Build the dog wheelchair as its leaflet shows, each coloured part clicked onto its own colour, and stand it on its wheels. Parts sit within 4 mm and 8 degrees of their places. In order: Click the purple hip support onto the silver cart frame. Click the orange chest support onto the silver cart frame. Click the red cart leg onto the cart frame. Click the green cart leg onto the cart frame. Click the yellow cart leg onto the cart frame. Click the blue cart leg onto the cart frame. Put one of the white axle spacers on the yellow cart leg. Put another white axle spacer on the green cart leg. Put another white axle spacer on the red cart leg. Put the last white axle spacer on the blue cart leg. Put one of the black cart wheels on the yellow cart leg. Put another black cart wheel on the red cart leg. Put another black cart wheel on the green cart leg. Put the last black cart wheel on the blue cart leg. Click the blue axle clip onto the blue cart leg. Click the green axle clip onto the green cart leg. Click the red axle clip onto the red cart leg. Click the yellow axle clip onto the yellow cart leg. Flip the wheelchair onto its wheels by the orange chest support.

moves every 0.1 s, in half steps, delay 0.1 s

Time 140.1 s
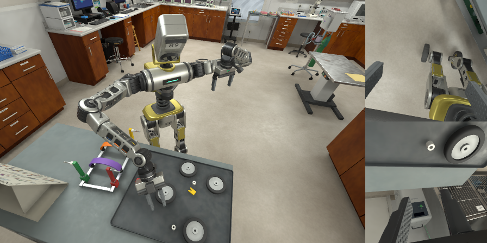C542 R491681312530576443593490535039e420609380 L562621463500600500413500450110e603597514

R555590466486486515500e584572488 Le500500500
R531584477492492509500
R511566486495498504500
R503538492
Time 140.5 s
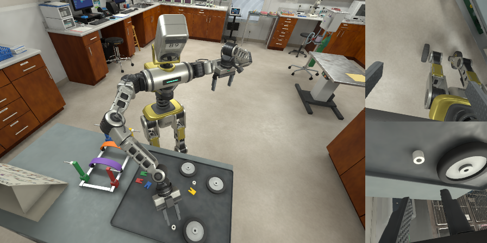C542 R500697308529575440590499543039e434622379 L562621463500600500413500450110e603597514

R498516496
R498502499500500500500
hold
R498500499
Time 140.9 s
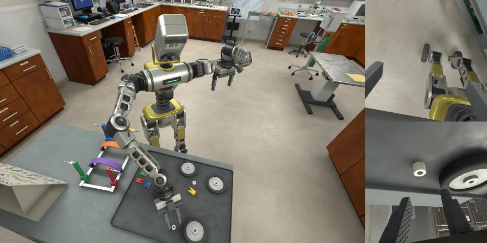C542 R500701308529574440590500543039e435623379 L562621463500600500413500450110e603597514

hold
hold
R499514497500500500496
R499528497
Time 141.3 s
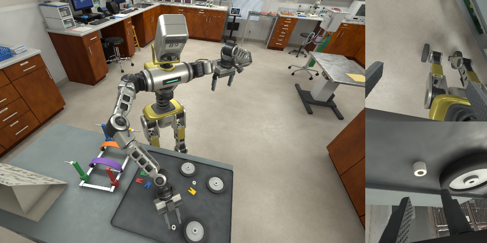C542 R500701307529574439590500543039e435624379 L562621463500600500413500450110e603597514

R499540497
R500544496
R499538497499500502500
R500524500
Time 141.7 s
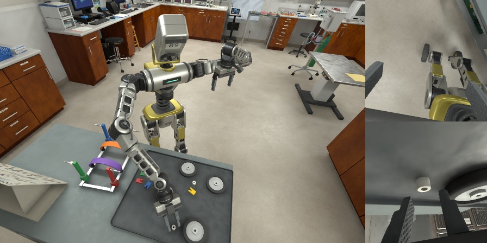C542 R500710307529574440590500543035e439630381 L562621463500600500413500450110e603597514

R500512500
hold
hold
R500500500500500500466
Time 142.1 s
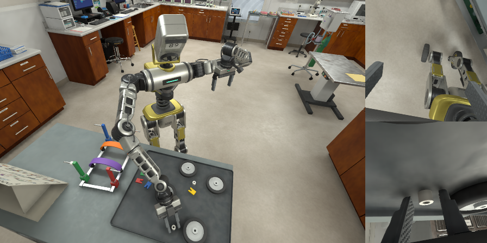C542 R500712306528574439590501543035e440632381 L562621463500600500413500450110e603597514

hold
hold
hold
hold
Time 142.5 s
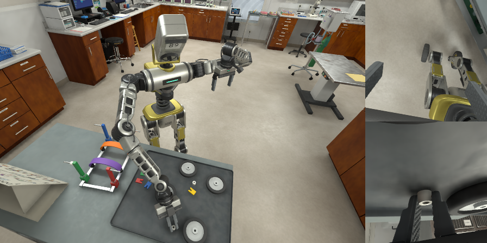C542 R500712306528574439590501543016e440632381 L562621463500600500413500450110e603597514

hold
hold
hold
hold
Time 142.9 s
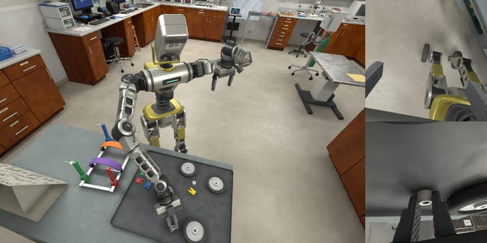C542 R500712306528574439590501543016e440632381 L562621463500600500413500450110e603597514

hold
hold
hold
hold
